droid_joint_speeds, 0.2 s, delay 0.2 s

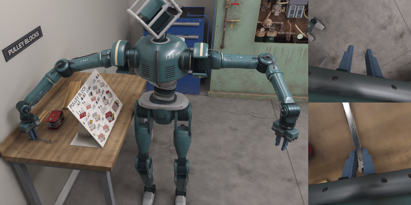R joints 51 78 -86 47 -72 61 63, 317 -702 12, 0 0 -100, 99 -16 0, 14. L joints 92 96 -110 84 -88 71 -66, 309 622 100, 0 0 -100, 80 60 0, 26. Torso joints 496. Base. Camera 1389 223 1042, -81 -16 -56, -17 98 -4

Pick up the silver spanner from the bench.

[0.26, 0.43, 0.16, 0.52, -0.29, 0.35, -0.13, 1.00, 0.00, 0.00, 0.00, 0.00, 0.00, 0.00, 0.01, 0.76, 0.000, 0.000, 0.000, 0.00]
